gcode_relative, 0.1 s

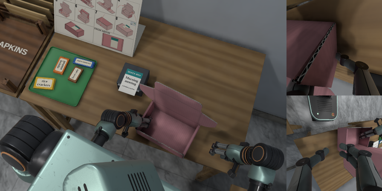R 369 -202 184, 0 42 -91, -1 91 42, 26, tips 0 -22 145, 12 21 146, -12 21 147. L 405 124 20, 47 -35 -81, 15 94 -31, 3, tips 0 10 142, 12 -10 143, -12 -11 145. Base. Camera 67 -44 1279, 32 17 -93, 47 -88 0

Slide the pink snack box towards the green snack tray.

T1 G91 G1 X0.4 Y0.4 Z-0.1 A-0.1 B0.0 C0.0 S25.9
T2 G91 G1 X0.3 Y0.3 Z-0.2 A-0.1 B0.0 C0.0 S0.0
M100 (base) -1.4 15.5 -0.4
